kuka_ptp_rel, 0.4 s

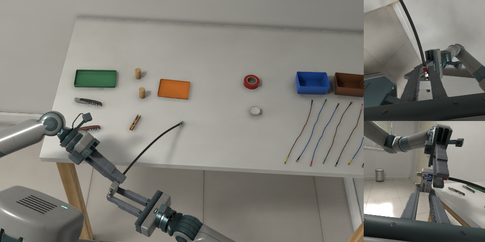R joints 6 56 -45 134 -137 5 -2, 440 -80 101, 50 86 -8, 86 -50 -1, 24. L joints 63 26 -71 102 116 -63 -148, 465 -97 146, -44 -75 -49, -24 -43 87, 23. Torso joints 703. Camera -272 -227 1383, 61 -4 -79, -2 -100 4

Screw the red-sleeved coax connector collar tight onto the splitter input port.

R: PTP_REL {A1 -0.03, A2 -0.05, A3 0.25, A4 0.23, A5 0.02, A6 0.33, A7 0.08}
R: GRIP(0.1)
L: PTP_REL {A1 19.59, A2 -15.32, A3 -12.68, A4 3.21, A5 -17.24, A6 -19.50, A7 28.09}
SET_torso({t1 -1.6})
